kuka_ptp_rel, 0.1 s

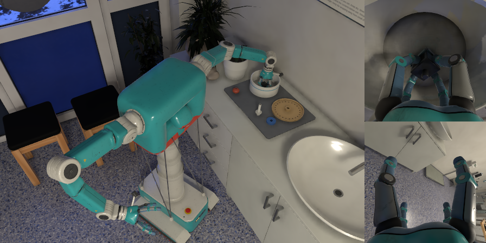R joints -11 108 -57 121 62 44 81, 284 -420 126, 73 57 -38, 65 -75 12, 126, tips 0 -73 123, 72 0 123, 0 72 123, -72 0 123. L joints -20 73 13 65 -100 78 -60, 197 763 44, -1 -1 -100, 90 -43 -1, 40, tips 0 26 122, 21 0 123, 0 -28 123, -22 0 123. Torso joints 421. Base. Camera 827 -832 1442, -45 52 -73, 78 62 -3

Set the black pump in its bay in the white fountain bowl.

L: GRIP(25.8)
L: SET_thumb({thumb_x 0.0, thumb_y 8.0, thumb_z 3.0})
L: SET_index({index_x 10.5, index_y -0.5, index_z 5.5})
L: SET_middle({middle_x -0.5, middle_y -12.0, middle_z 5.5})
L: SET_ring({ring_x -11.1, ring_y -0.5, ring_z 5.5})
